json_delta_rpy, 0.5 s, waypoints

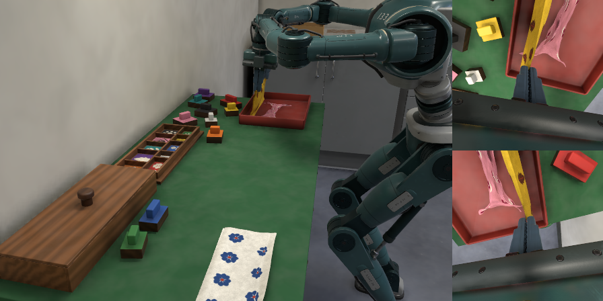R 493 -143 116, 9 0 -100, 100 1 9, 2. L 490 39 115, 8 0 -100, -100 0 -8, 2. Base. Camera 243 1427 490, 23 -89 -40, -97 -25 0

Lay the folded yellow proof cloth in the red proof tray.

{"right": {"position": {"x": -75.5, "y": 0.2, "z": -55.6}, "rotation": {"roll": 0.8, "pitch": -15.3, "yaw": -0.1}, "grip": 0.03}, "left": {"position": {"x": -74.5, "y": 0.1, "z": -56.3}, "rotation": {"roll": -0.1, "pitch": -15.6, "yaw": 0.1}, "grip": 0.00}, "base": {"forward": 0.0, "left": 0.2, "turn_left": 0.0}}
